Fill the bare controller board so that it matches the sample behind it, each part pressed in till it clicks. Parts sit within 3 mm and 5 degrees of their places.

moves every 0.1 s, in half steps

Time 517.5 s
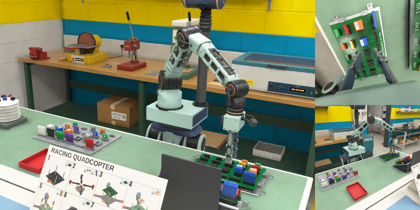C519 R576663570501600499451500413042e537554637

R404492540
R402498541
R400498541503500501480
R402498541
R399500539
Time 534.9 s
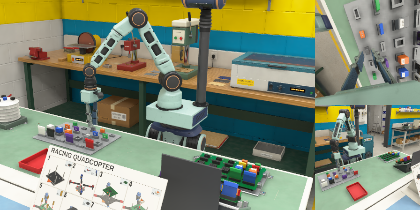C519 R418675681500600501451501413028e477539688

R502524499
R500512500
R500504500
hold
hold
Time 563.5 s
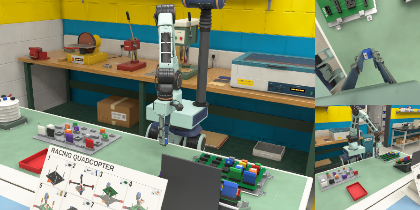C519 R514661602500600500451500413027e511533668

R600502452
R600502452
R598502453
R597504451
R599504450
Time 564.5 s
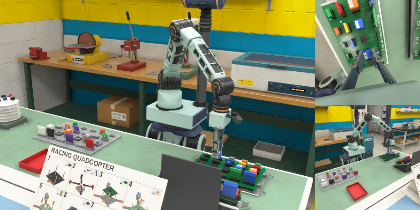C519 R567664576500600501451501413027e530549641

R547524476
R520524490
R505514496
R500506500
hold
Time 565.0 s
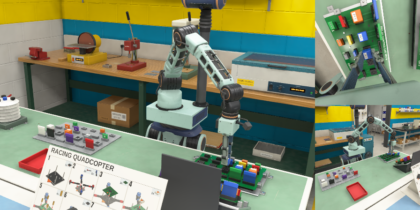C519 R574669573500600500451500413027e533554637

hold
R499502498
R499508498
R500512500
R500514500
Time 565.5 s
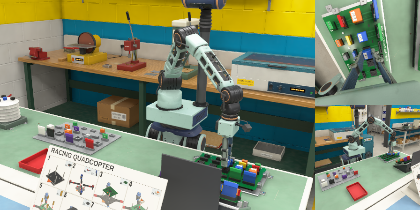C519 R574671572500600500451500413027e534554636

R500516500
R500520500
R499524498
R499528498
R499526498
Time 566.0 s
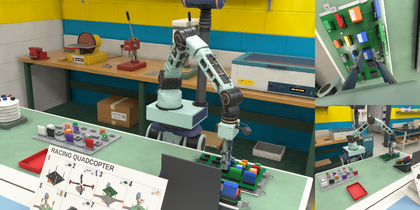C519 R574673573501600500451500413027e534556634

hold
R497510499
R497500499
R497498499
hold
hold
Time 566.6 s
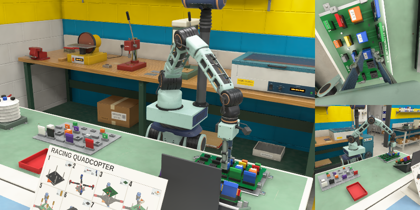C519 R574673573501600500451500413027e534555635

R499498498500500500515
hold
hold
hold
R501500502
hold
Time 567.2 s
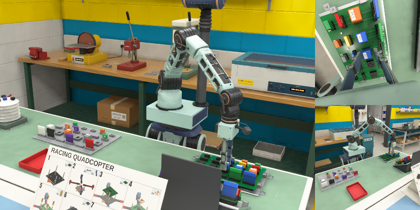C519 R574673572501600500451500413042e534555635

R500488500
R500470500
R483456506
R456454519
R430466530
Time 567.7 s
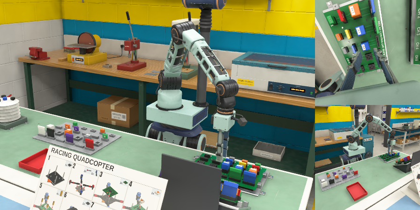C519 R567664575501600499451500413042e530550640

R411482537
R402494541
R398498542
R400498541503500501480
R398498542
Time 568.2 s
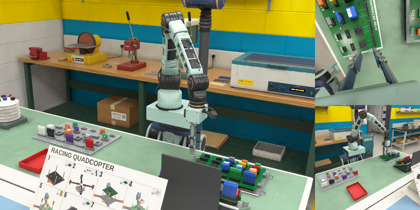C519 R540662586501600500451500413035e519540652

R398498542
R401500543
R400500541
R400500541
R398498542
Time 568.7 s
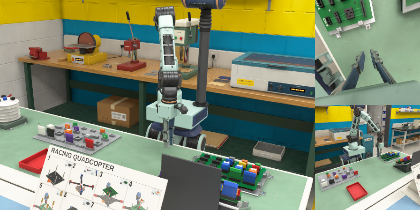C519 R513662598501600500451500413022e511535664

R396498543
R400500541
R398500542
R398498542
R398498542
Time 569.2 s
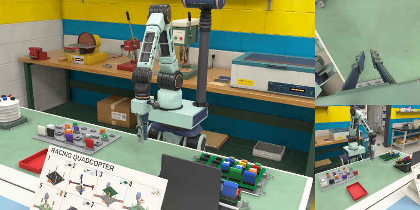C519 R484661610501600500451500413022e505533672

R400498541
R398500542
R398500542
R398500542
R400498541
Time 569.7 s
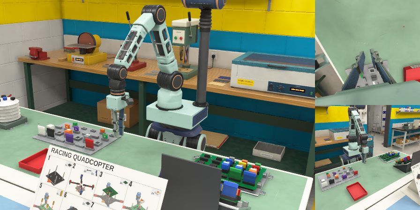C519 R456661621501600500451500413022e497534675

R400498541
R398498542
R398500542
R398500542
R398500542
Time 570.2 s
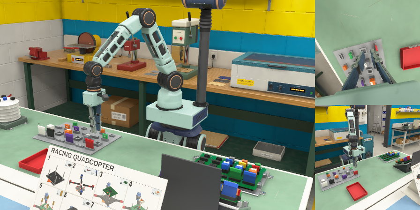C519 R428661633500600500451500413022e485538676

R400498541
R398498542
R398500542
R398500542498500501500
R400498541
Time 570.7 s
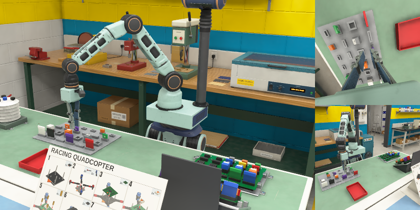C519 R400660645501600500451500413022e470545678

R399498544
R400500541
R398500542
R398500542
R400502541
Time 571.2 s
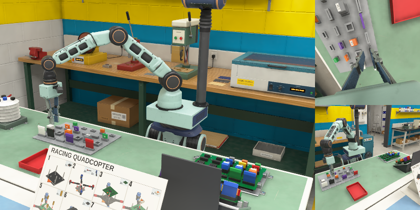C519 R373660657501600500451500413022e453560681

R406508539
R413514536
R437520526
R466524513
R486520503
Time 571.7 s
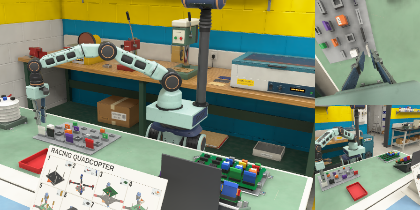C519 R356665664501600500451500413022e440579683

R496510501
R498502501
hold
hold
R501514497
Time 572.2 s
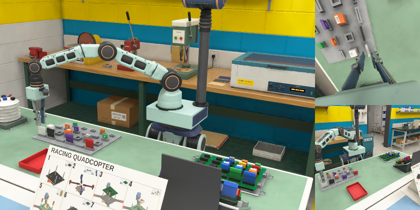C519 R355666664500600500451500413022e440579683

R502528495
R500530496
R499520498
hold
hold
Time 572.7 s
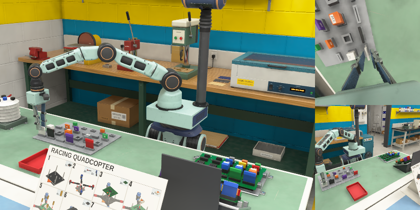C519 R356671663500600500451500413022e439581683

hold
R500500500500500500478
hold
hold
hold
hold
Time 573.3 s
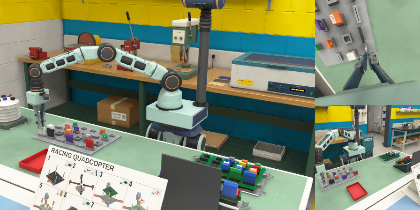C519 R356671663500600500451500413006e439581683

hold
hold
hold
R500480500
R500456500
R504424500
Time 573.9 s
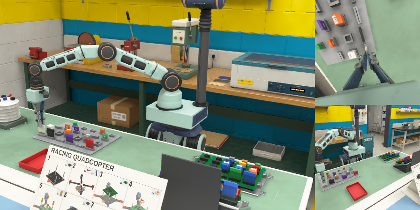C519 R356667663500600500451500413006e440579683

R513406495
R530402484
R552416474
R576446463e562418483
R590476456
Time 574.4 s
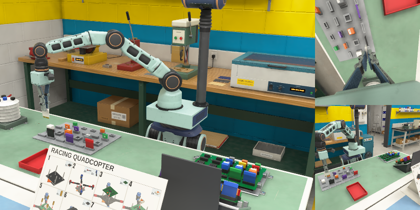C519 R367645658499600500451499413006e451562681

R596496454
R598504453
R600506452
R600508452
R598508453
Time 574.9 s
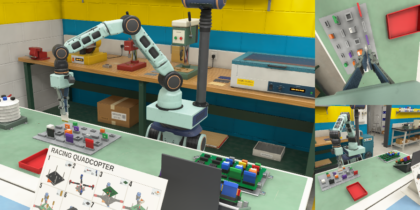C519 R394645645499600500451499413006e470545679

R598506453
R600506452
R598506453502500499500
R596506454
R598506453
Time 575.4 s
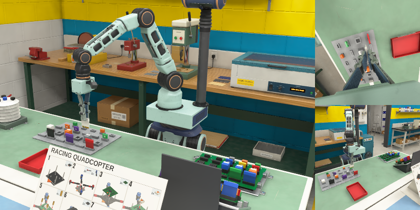C519 R421647632499600500451500413006e485537677

R598508453
R598508453
R596506454
R599506450
R598506453
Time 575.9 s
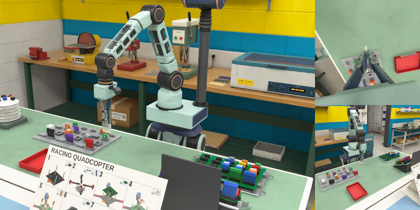C519 R448649619499600500451500413006e496534677

R598508453
R596508454
R598508453
R598506453
R598506453
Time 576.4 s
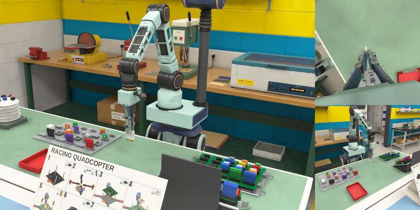C519 R475651605499600500451500413006e503533673

R598508453
R598508453
R598506453
R599506450
R600508452
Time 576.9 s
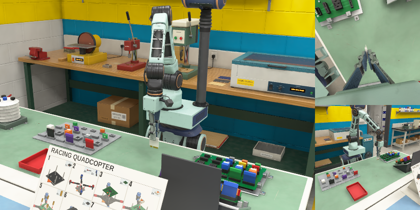C519 R503653592500600501451500413006e507535665

R598508453
R598506453
R600506452
R597508451498500501500
R595508452
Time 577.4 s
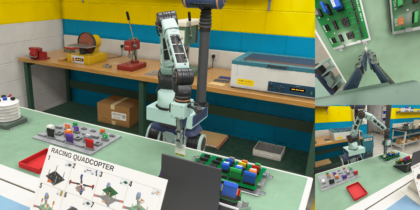C519 R530655579499600501451500413006e513540652

R598506453
R598506453
R598510453
R596512454
R587518459
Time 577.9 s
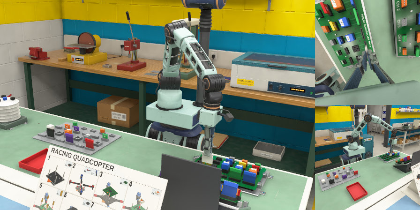C519 R557658566499600501451500413006e524551638

R572522465
R545526477
R520526490
R504516499
R500504500
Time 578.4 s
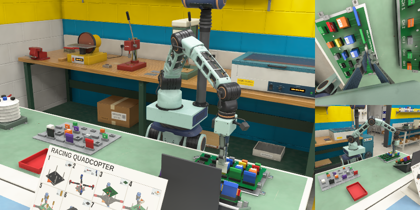C519 R568664561499600500451500413006e530558631

hold
R500500500
hold
R500504500
R503506501
R503506501
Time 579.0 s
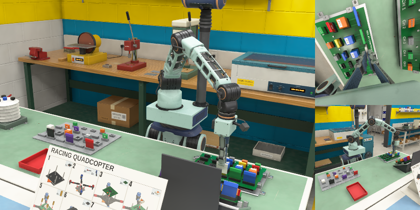C519 R568665561500600500451500413006e530558631

R501506502
R500508500
R500512500
R500518500
R500524500
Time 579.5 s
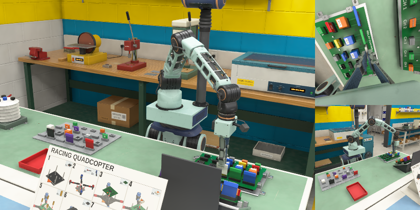C519 R568666561500600500451500413006e530559631

R499532498
R499536498
R500532500
R500524500
R502514499
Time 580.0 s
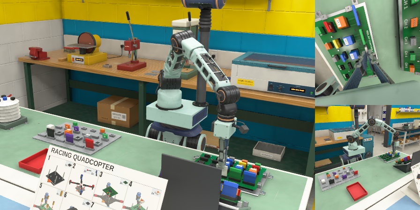C519 R568667561500600499451500413006e530559630

R500504500
R500502500
hold
hold
R502502499500500500516
hold
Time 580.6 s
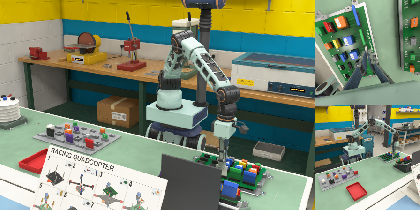C519 R568667561500600500451500413008e530559631

hold
hold
R498490501
R498472501
R483460511
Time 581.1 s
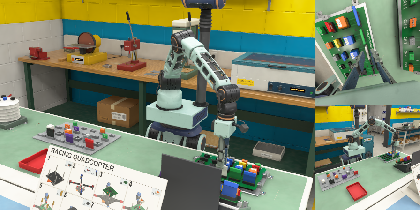C519 R568665561500600500451500413022e530558632

R455460527
R429472544
R413486554
R410496557
R411500559
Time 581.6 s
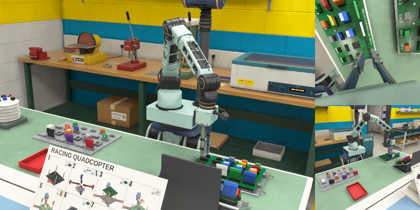C519 R549658573500600499451499413022e520545645

R411502559503500501506
R409502559
R409502559
R409502559
R410502561
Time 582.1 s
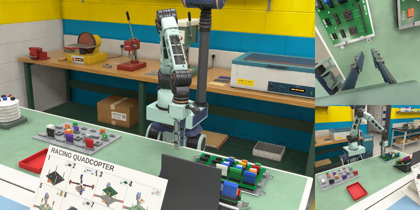C519 R524659589500600499451500413028e512537660

R412500561
R412500561
R410502563
R412502561
R412502562
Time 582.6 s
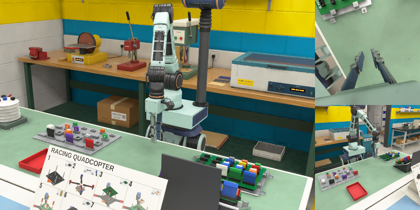C519 R499659606500600499451500413028e508532673

R412502562
R413502564
R413500564
R414500566
R414502566
